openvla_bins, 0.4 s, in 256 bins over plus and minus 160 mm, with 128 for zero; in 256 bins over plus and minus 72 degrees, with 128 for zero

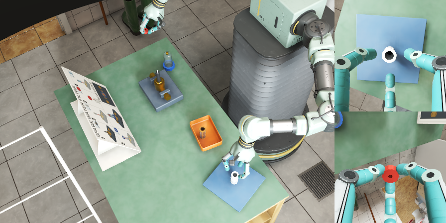R -102 -387 1883, -40 60 69, -91 -33 -24, 22, tips 0 -18 146, 17 10 146, -16 9 146. L 276 231 1596, -12 74 66, -99 -17 1, 51, tips 0 34 147, 29 -17 147, -29 -17 147. Camera 1603, -9 -53 -84

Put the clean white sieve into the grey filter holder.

128 128 128 128 128 128 12 128 128 128 128 128 128 128 128 128 130 147 156 128 128 128 93 128 128 128 128 128 128 128 128 128
